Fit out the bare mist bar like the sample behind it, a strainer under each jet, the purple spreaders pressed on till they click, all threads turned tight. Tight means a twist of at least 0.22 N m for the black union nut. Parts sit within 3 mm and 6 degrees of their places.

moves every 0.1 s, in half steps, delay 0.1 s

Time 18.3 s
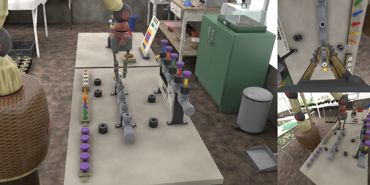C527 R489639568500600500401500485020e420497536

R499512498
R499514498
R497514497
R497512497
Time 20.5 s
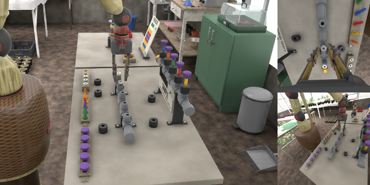C527 R488642569500600500401500485034e421498537

R455488536
R438502552
R428512561500500500500
R425518565
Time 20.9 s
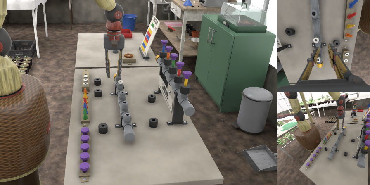C527 R478641578500600500401500485034e416496539

R423520562
R425520563
R423520562
R423520562
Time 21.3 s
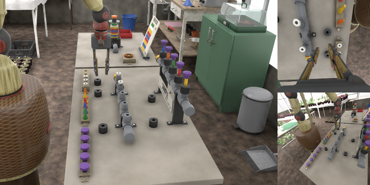C527 R462646592500600500401500485034e410496546

R430518560
R437518556502500501500
R446516546
R455514538
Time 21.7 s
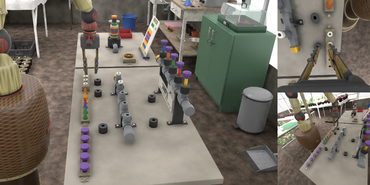C527 R447650605501600500401501485034e406498553

R466512528
R474510520
R485506510
R493502502
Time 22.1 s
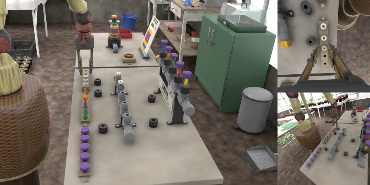C527 R441653610500600500401500485034e404500558

hold
hold
hold
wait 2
R498506499
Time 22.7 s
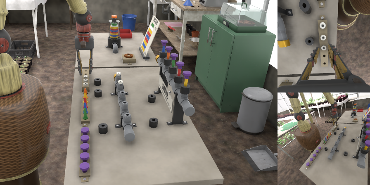C527 R440654611500600500401500486034e404500559

R498514499
R498518499
R498516499500500500483
R499512498
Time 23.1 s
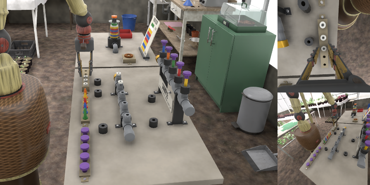C527 R440657611500600500401500485034e405502560

R499504498
R499500498
hold
hold
